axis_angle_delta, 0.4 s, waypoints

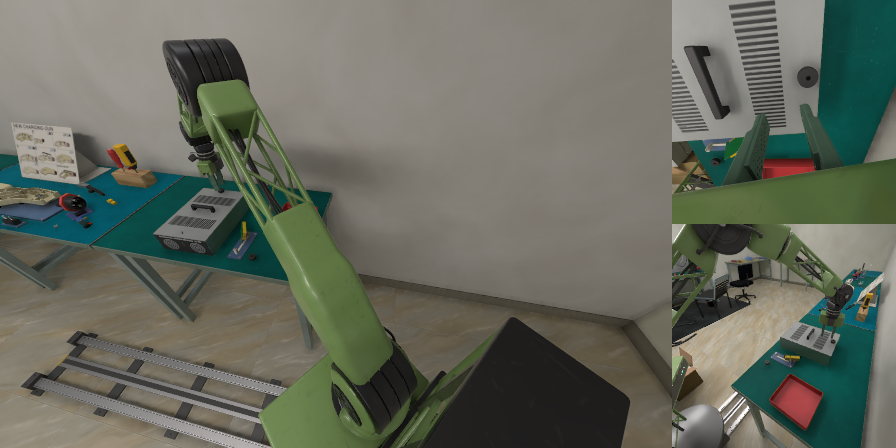R 984 7 146, 0 0 -100, 77 -64 0, 40. Camera 5 142 693, 57 -47 -67, -63 -78 0

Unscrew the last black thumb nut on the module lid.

position: 4.8 -0.6 -1.9; rotation: 0.00 -0.02 -1.00 23.7
